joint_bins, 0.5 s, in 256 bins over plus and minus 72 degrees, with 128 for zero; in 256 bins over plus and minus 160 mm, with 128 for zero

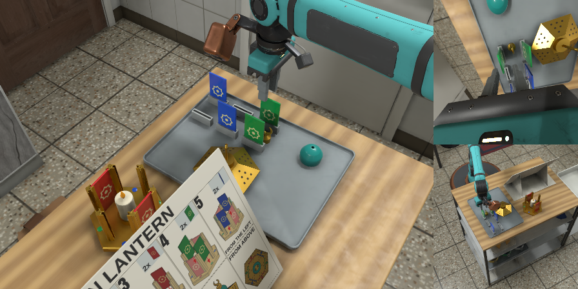R joints -1 12 88 0 80 -18, 776 14 938, 0 1 -100, -32 95 1, 30. Base. Camera 259 492 1581, 54 -35 -77, -56 -83 -2

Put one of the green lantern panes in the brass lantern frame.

128 128 129 128 127 126 69 128 128 128
